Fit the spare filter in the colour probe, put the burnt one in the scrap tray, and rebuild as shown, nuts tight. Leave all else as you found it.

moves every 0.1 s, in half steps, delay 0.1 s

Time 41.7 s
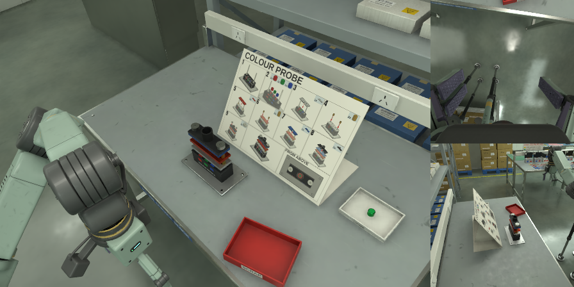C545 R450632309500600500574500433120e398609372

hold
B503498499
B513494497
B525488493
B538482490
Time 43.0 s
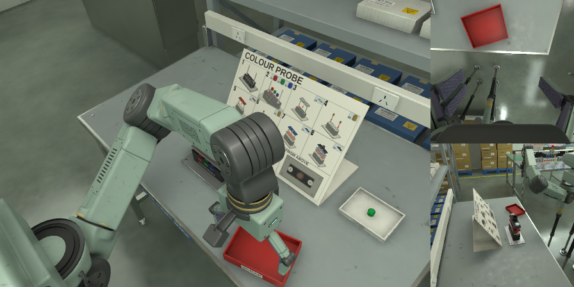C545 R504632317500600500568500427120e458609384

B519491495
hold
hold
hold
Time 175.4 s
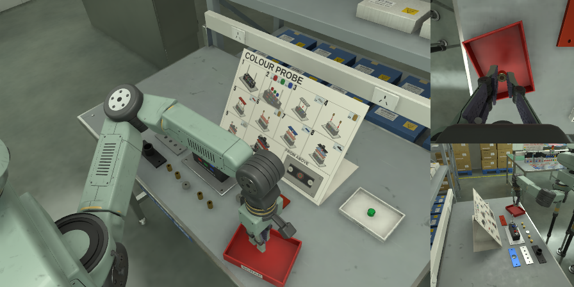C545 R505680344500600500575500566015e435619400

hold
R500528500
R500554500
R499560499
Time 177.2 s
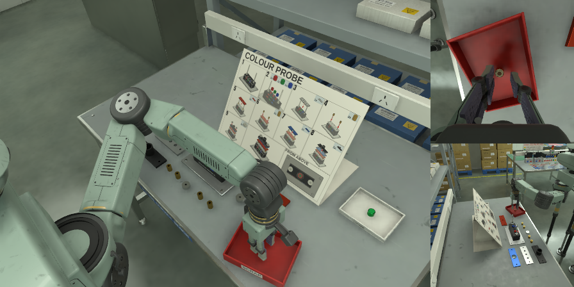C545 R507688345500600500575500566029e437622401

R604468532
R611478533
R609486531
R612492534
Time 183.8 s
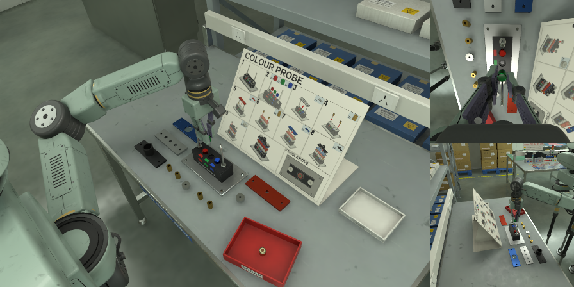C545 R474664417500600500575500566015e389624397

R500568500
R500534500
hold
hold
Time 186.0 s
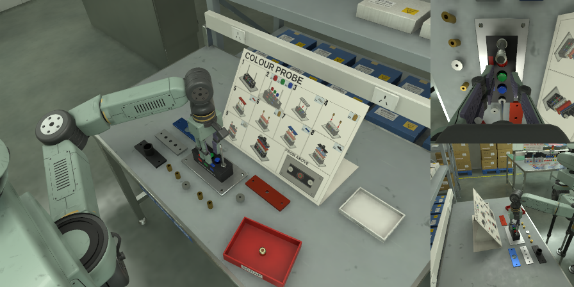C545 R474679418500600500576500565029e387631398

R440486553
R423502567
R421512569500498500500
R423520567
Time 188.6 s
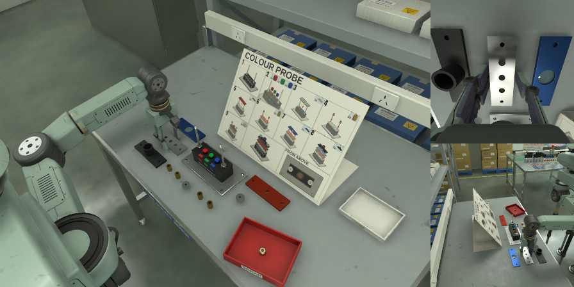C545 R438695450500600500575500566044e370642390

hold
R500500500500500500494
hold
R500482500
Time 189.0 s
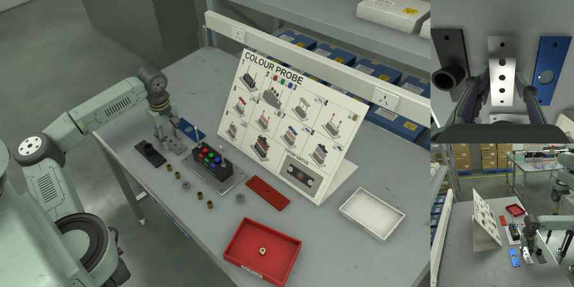C545 R438695450500600500575500566044e370642390

R501452499
R504420496
R507398493
R514392489e515422493
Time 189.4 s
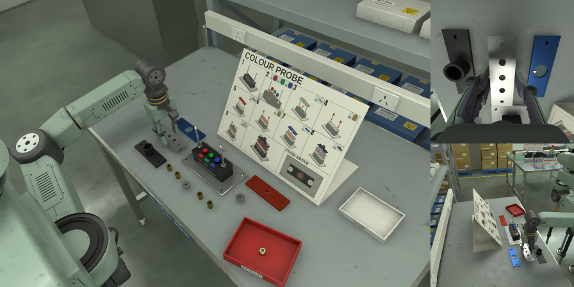C545 R438684449500600500575500566044e371635390

R521388481e520416491
R529394473e523432494
R541402464e527446498
R555416453e531452500
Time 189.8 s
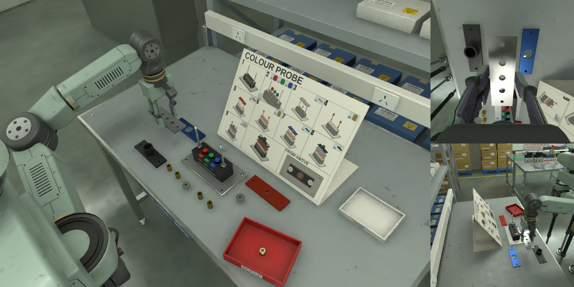C545 R443661445500600500575500566044e376620389

R566432441e533458501
R576454434e534466503
R581478429
R584500426499502499500
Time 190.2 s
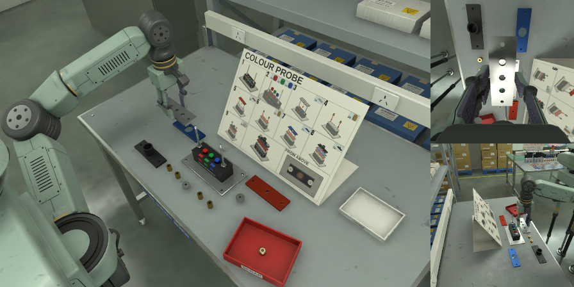C545 R457649433500600501575500566044e383613390

R580518430e534506519
R567532440e533518524
R543540461
R524534479
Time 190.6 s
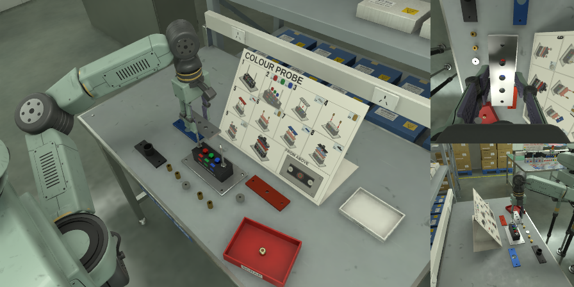C545 R472653419500600500576500565044e389615393

R508516491
hold
R499500501
hold
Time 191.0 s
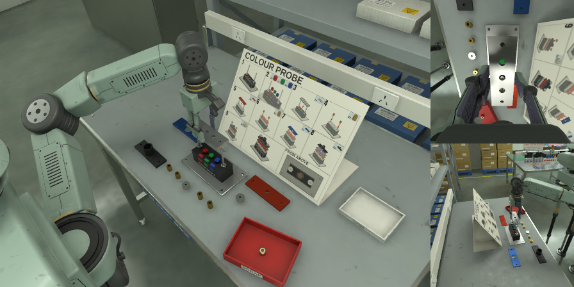C545 R474656417500600500576500565044e389616394

hold
hold
R500504500
R500508500
R500512500
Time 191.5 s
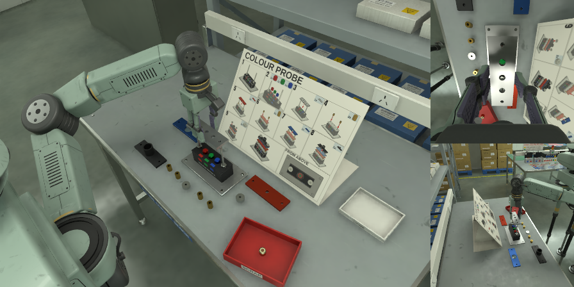C545 R474657417500600500576500565044e389616394

R500512500
R500512500
R500510500
R500510500
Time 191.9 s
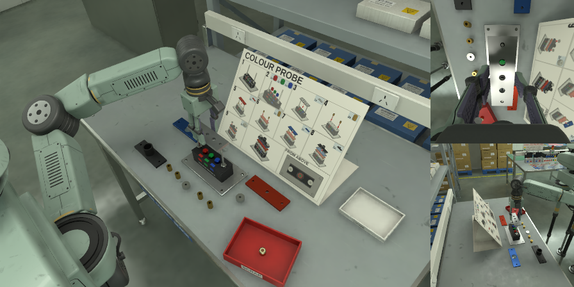C545 R474660417500600500576500565044e389617394

R500512500
R500510500
hold
hold
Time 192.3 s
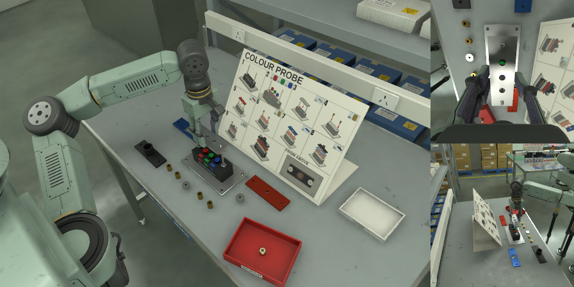C545 R474662417500600500576500565044e388618395

hold
R500522500
R500546500
R500564500
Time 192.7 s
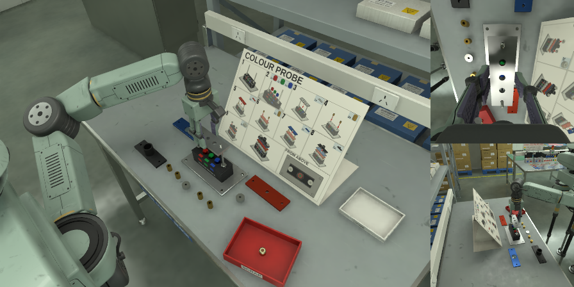C545 R474666417500600500576500565044e388620395

R500564500
R500552500
R500540500
R500522500
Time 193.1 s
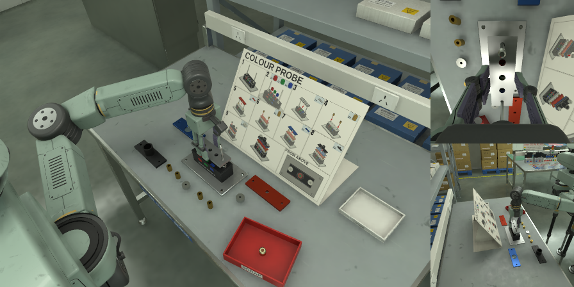C545 R474678417500600500576500565044e387626396

R500510500500500500512
hold
hold
hold
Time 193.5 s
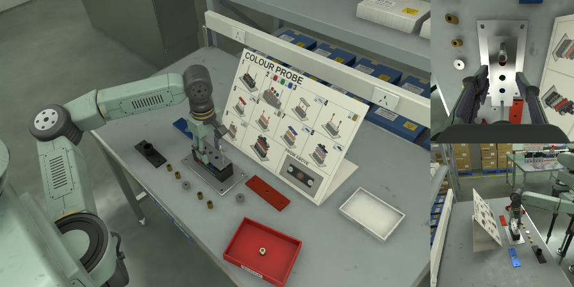C545 R474679417500600500576500565056e387626396

R500500500
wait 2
R494478497500500500472
R483456495
R459452490
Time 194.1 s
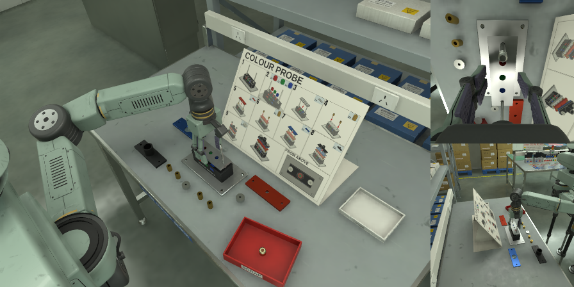C545 R474676417500600500576500565053e386624395

R433470485
R418498484
R412522481
R419542482
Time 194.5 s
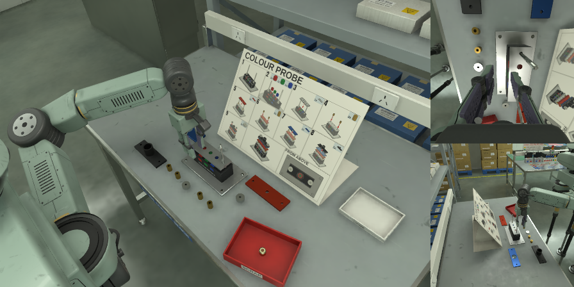C545 R460672414500600500576499565028e372625388

R431554485
R456554491
R477546495
R491528497
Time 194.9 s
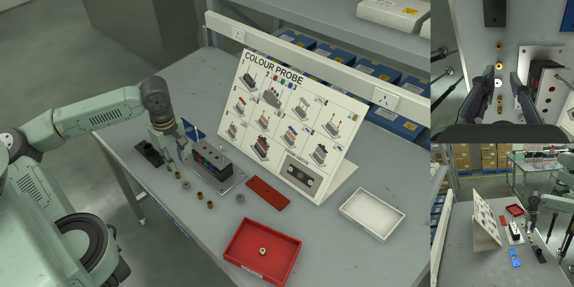C545 R448682411500600500576500565028e362631382

hold
hold
hold
R500524500
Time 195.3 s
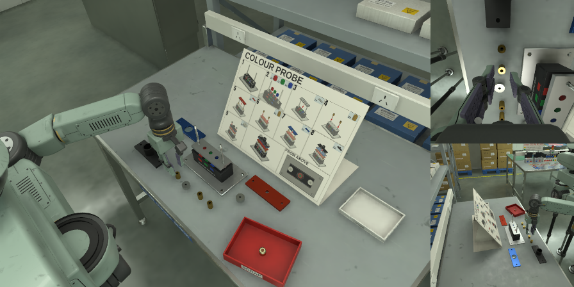C545 R447685411500600500576500565028e362632382

R500548500
R500554500
R500540500
R500524500
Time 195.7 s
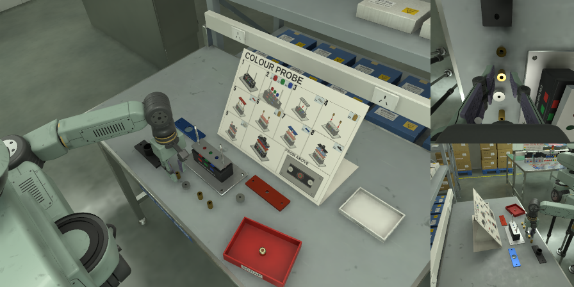C545 R447694411500600500576500565028e361636383

hold
hold
hold
R500498500500500500482
hold
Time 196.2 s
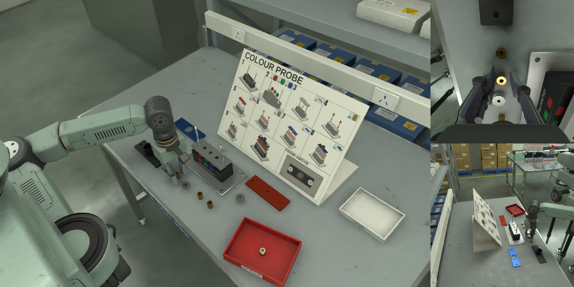C545 R447695411500600500576500565027e361637383

hold
hold
hold
hold
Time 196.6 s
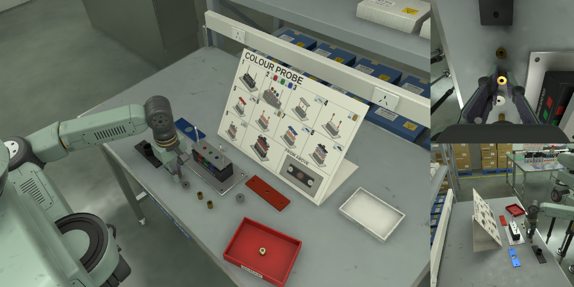C545 R447695411500600500576500565014e361637383

hold
R499500499500500500496
R500486500500500500505
R500458500
R501426501
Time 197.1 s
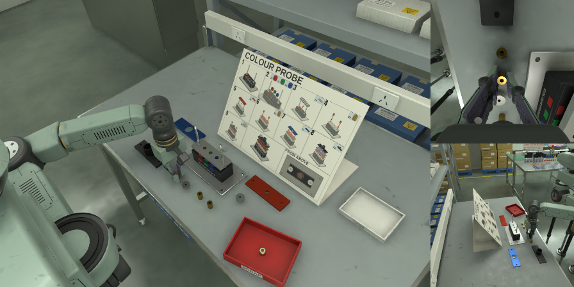C545 R447694411500600500576500565013e361637383

R504404504
R511394511
R521396518
R533400529
